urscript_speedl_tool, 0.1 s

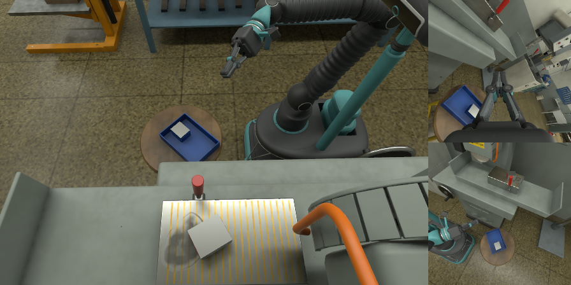R 25 500 487, -53 20 -82, -58 -79 19, 0. Camera 1485, -2 88 48, 100 2 0

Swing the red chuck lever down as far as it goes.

speedl(in_tool([0.049, 0.055, 0.126, -0.16, 0.18, 0.71]), a=5)
rq_move(255)
